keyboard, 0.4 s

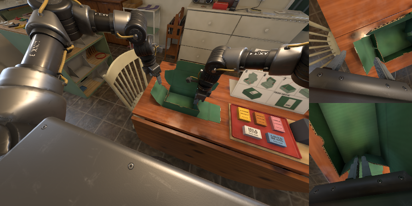R 254 509 376, 0 100 0, 37 0 93, 9. L 6 418 485, 25 96 16, 56 -1 -83, 80. Base. Head 20 55. Camera 1318, 0 81 58, 100 0 0

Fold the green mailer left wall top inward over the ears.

L> a49 f21 w17 i22 e28 j1
